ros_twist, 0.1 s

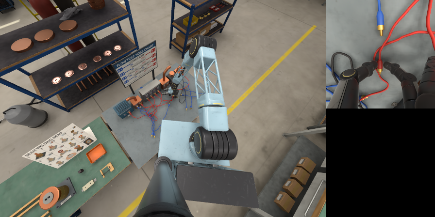R 638 155 31, 0 1 -100, 35 94 1, 14, tips 0 -20 176, 30 123 158, 0 17 178, -30 125 156. Base. Head 5 68. Camera -3 209 1181, 38 4 -92, 10 -100 0

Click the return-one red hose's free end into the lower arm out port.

twist: {linear: {x: -0.010, y: 0.010, z: 0.020}, angular: {x: 0.00, y: 0.00, z: -0.61}}
gripper: {position: 0.014}
thumb: {thumb_x: 0.000, thumb_y: 0.000, thumb_z: 0.000}
index: {index_x: 0.000, index_y: 0.000, index_z: 0.000}
middle: {middle_x: 0.000, middle_y: 0.000, middle_z: 0.000}
ring: {ring_x: 0.000, ring_y: 0.000, ring_z: 0.000}
cmd_vel: {linear: {x: 0.000, y: 0.000}, angular: {z: 0.00}}
head: {pan: 0.00, tilt: 0.00}
